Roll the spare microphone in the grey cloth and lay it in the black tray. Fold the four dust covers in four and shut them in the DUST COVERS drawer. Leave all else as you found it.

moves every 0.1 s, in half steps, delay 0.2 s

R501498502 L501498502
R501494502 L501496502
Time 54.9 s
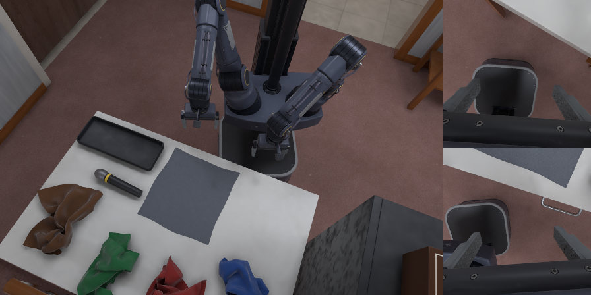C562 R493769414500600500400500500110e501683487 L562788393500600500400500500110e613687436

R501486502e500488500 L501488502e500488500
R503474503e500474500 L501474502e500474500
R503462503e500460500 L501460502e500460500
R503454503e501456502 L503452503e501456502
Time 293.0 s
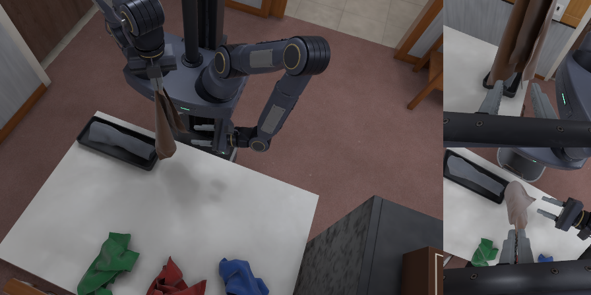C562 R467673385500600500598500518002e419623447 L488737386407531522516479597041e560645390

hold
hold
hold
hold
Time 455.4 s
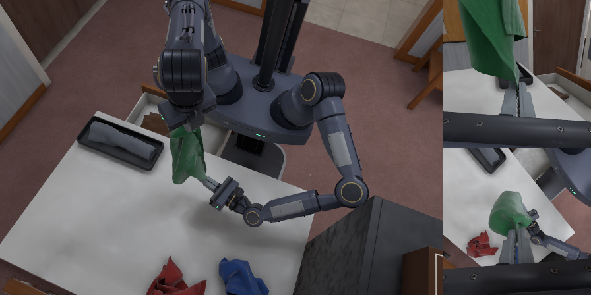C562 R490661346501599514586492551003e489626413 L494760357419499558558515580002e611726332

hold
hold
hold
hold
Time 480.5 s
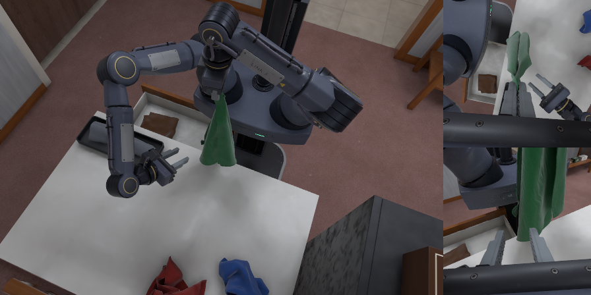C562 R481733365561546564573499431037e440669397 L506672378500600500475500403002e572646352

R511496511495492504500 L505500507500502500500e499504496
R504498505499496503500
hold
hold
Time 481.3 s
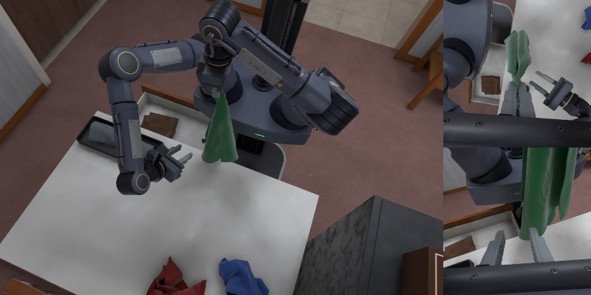C562 R483733368554550568578500438037e441667397 L506672379500600500472500404002e571646351

hold
hold
hold
hold
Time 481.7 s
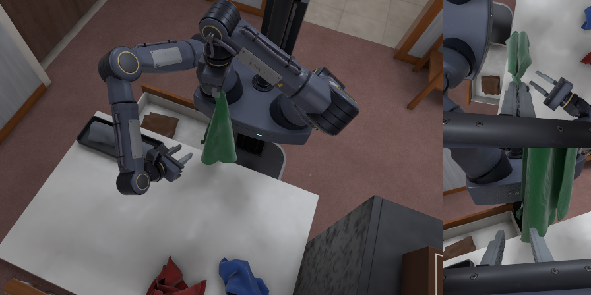C562 R483733368554550568578500438037e441667397 L506672379500600500472500404002e571646351

hold
hold
hold
hold
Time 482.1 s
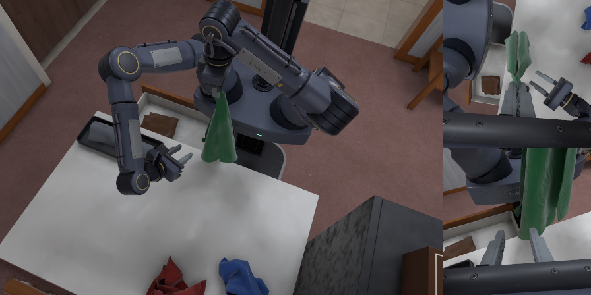C562 R483733368554550568578500438037e441667397 L506672379500600500472500404002e571646351

hold
hold
hold
hold
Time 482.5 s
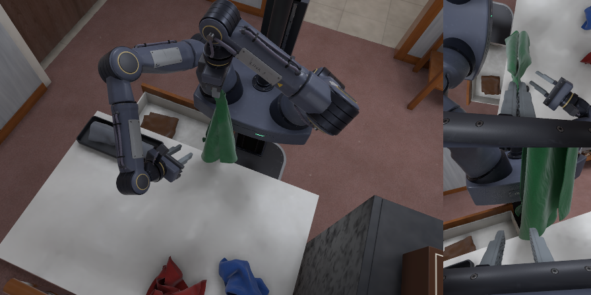C562 R483733368554550568578500438037e441667397 L506672379500600500472500404002e571646351

hold
hold
hold
hold
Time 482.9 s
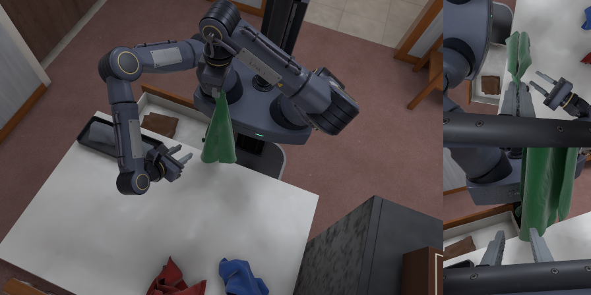C562 R483733368554550568578500438037e441667397 L506672379500600500472500404002e571646351

hold
hold
hold
hold
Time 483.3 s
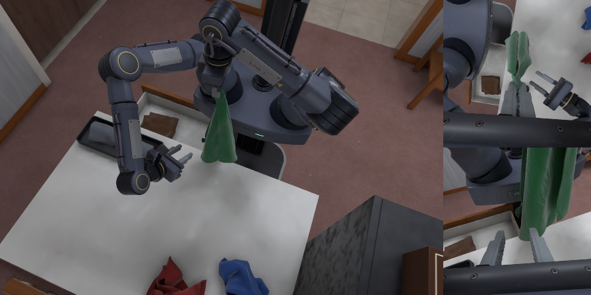C562 R483733368554550568578500438037e441667397 L506672379500600500472500404002e571646351

hold
hold
hold
hold
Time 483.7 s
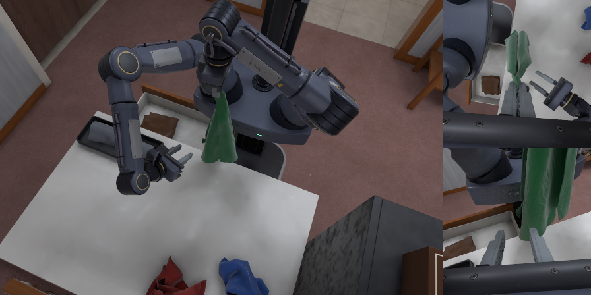C562 R483733368554550568578500438037e441667397 L506672379500600500472500404002e571646351

hold
R509504512500504500500
R514508520500508500500
R515512526500510500500
R514512525500510500497
R514512525500510500497
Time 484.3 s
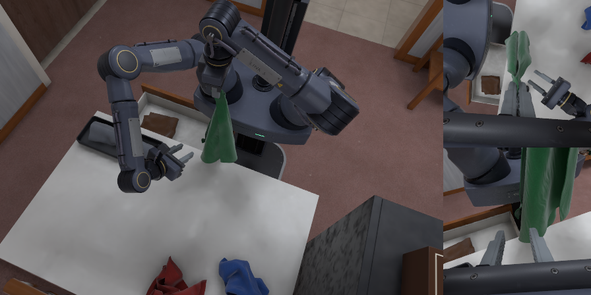C562 R484734370556550566576500435037e440666400 L506672379500600500472500404002e571646351

R514512525498510501500
R516512524498510501500 L503498501
R516512524500510500500
R514512525500510500500
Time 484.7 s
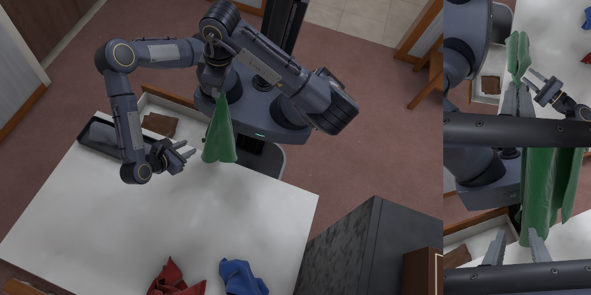C562 R487737375561551561571500430034e438664404 L506672379500600500472500404002e571646351

R514512525500510500500
R514512525500510500500
R513510523500508500500
R508506514500506500500
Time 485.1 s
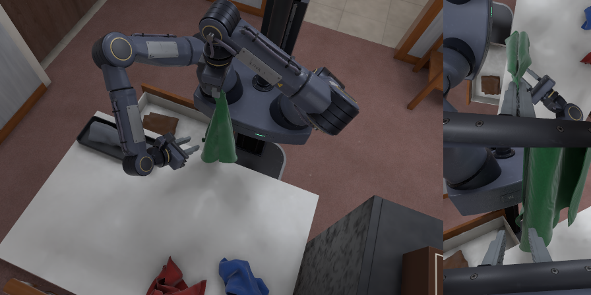C562 R490740380565550557566500425034e436663407 L506672379500600500472500404002e571646351

hold
hold
hold
hold
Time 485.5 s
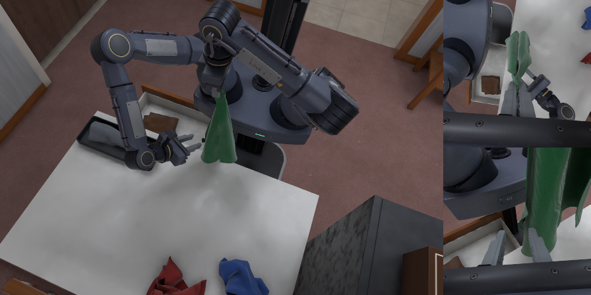C562 R491741382567550555563500423034e435663409 L506672379500600500472500404002e571646351

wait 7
R513506510
R523514519
R528518523
R526518522
R526518522
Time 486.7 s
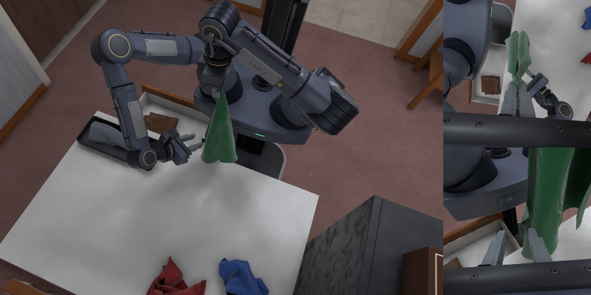C562 R493743384567550555563500423034e435663409 L506672379500600500472500404002e571646351

R525516520
R516510513
R507502506
hold
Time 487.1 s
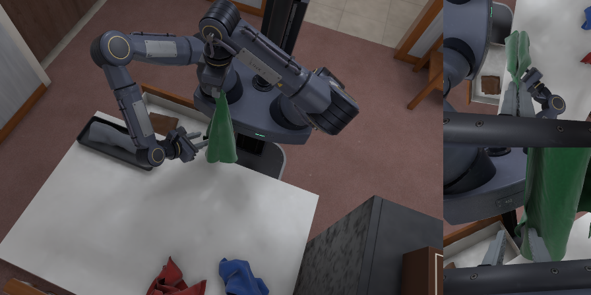C562 R498747388567550555563500423034e435664408 L506672379500600500472500404002e571646351

hold
hold
hold
hold
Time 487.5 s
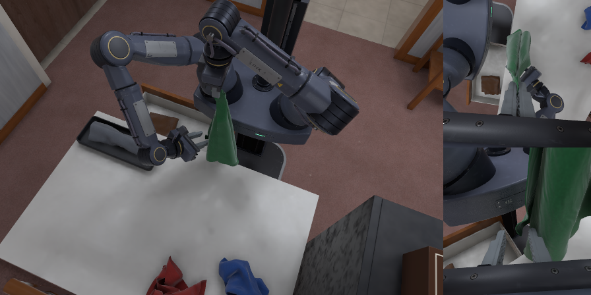C562 R498747388567550555563500423034e435664408 L506672379500600500472500404002e571646351

hold
hold
hold
hold
